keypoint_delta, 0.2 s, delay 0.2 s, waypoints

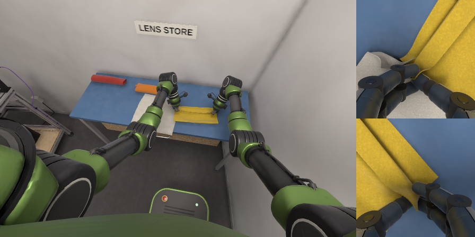R 238 800 535, 4 98 21, 63 -18 76, 0, tips 0 -5 146, 12 4 147, -12 4 148. L -17 799 563, 4 97 24, 37 21 -91, 0, tips 0 3 144, 12 -4 147, -12 -1 146. Base. Camera 1670, 0 86 51, 100 0 0

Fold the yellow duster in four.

R503503518496502490497503490t500519490i500484492m500484492 L504502523498504482494504490t500484491i500513493m500511494 B500500500
